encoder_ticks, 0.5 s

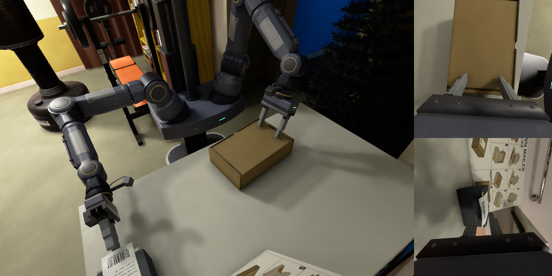R joints 85 66 78 95 -2 -5 -174, 607 -482 78, 98 6 -18, 18 1 98, 26. L joints -47 33 -50 101 33 55 82, 469 96 88, 9 -37 -93, -99 -16 -3, 70. Torso joints 361. Base. Camera 905 -318 611, -67 26 -69, 44 89 -9
3020,2795,2934,3127,2023,1992,73,26,1517,2425,1478,3196,2418,2677,2984,70,361,0,0,2048

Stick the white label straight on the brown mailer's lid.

2992,2799,2923,3101,2020,1993,78,0,1521,2434,1483,3201,2423,2670,2982,70,360,0,0,2048
